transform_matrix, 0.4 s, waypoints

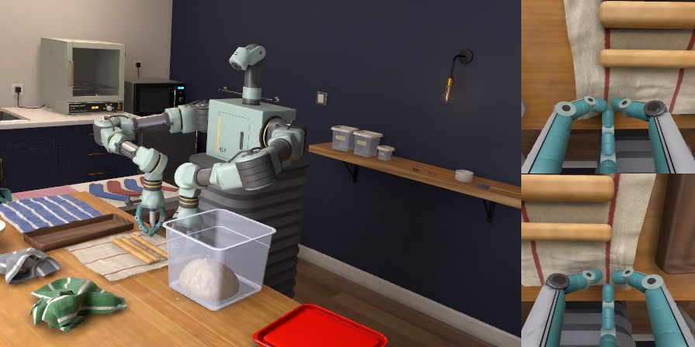R 373 -77 913, 0 0 -100, -50 -87 0, 15, tips 0 -18 144, 12 7 143, -12 7 143. L 374 119 911, 0 0 -100, 50 -87 0, 6, tips 0 13 143, 9 -5 141, -8 -5 141. Base. Camera 1334 1316 1579, -70 -67 -25, -70 71 9
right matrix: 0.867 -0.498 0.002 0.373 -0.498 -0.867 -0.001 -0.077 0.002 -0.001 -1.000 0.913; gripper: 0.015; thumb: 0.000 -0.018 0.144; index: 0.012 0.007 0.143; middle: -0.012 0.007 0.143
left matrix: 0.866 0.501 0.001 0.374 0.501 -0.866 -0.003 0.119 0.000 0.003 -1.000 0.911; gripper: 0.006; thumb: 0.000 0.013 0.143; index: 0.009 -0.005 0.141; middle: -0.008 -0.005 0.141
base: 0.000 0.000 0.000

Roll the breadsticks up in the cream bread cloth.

right matrix: 0.867 -0.499 -0.004 0.375 -0.499 -0.867 0.002 -0.073 -0.004 0.000 -1.000 0.912; gripper: 0.018; thumb: 0.000 -0.018 0.146; index: 0.015 0.008 0.146; middle: -0.014 0.008 0.147
left matrix: 0.873 0.488 -0.006 0.376 0.488 -0.873 -0.001 0.116 -0.005 -0.002 -1.000 0.911; gripper: 0.017; thumb: 0.000 0.018 0.146; index: 0.014 -0.008 0.146; middle: -0.013 -0.008 0.146
base: 0.000 -0.001 0.000
